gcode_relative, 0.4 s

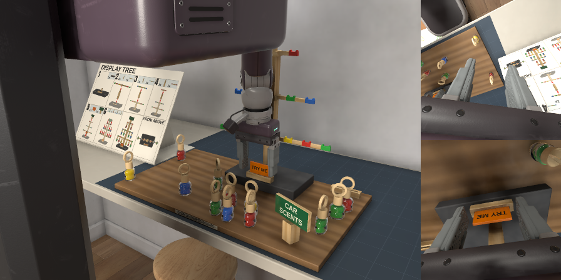R 429 16 77, 8 0 -100, -1 100 0, 72. L 274 385 341, 0 0 -100, 56 83 0, 46. Base. Camera -295 -415 432, 74 59 -32, 62 -78 -1

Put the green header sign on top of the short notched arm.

T1 G91 G1 X-3.4 Y-11.5 Z28.3 A0.3 B-2.7 C7.2 S72.0
